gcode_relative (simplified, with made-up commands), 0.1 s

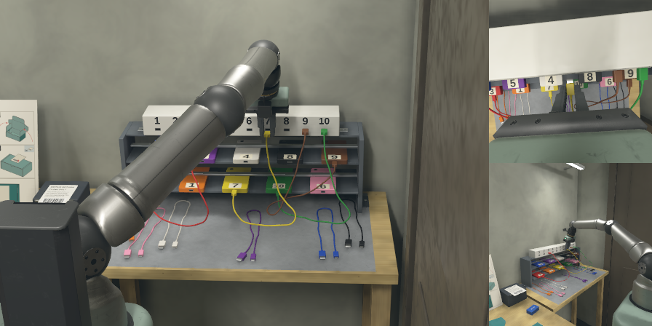R 749 -276 235, 33 0 -95, 0 -100 0, 15. Camera -1126 -412 978, 91 9 -40, 9 -100 -3

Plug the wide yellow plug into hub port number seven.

G91 G1 X2.1 Y-0.3 Z-1.0 A-0.3 B-0.4 C0.0 S0.3
